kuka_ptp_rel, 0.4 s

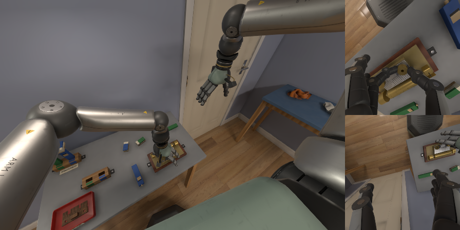R joints -29 135 31 103 -73 36 42, 502 -379 351, 0 0 -100, 0 100 0, 126, tips 0 -75 145, 23 74 147, 0 74 147, -23 74 147. L joints 91 -3 -112 94 -68 0 66, 417 -77 61, 0 0 -100, 51 86 0, 18, tips 0 19 144, 23 -77 145, 0 -17 146, -23 -82 144. Torso joints 788. Base. Camera 131 -30 696, 66 -23 -71, -34 -94 0

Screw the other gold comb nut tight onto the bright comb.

R: PTP_REL {A1 -0.09, A2 0.05, A3 -0.03, A4 -0.14, A5 0.03, A6 0.04, A7 -0.09}
L: PTP_REL {A1 2.20, A2 -1.20, A3 -3.12, A4 0.22, A5 3.28, A6 2.04, A7 -23.43}
L: GRIP(2.9)
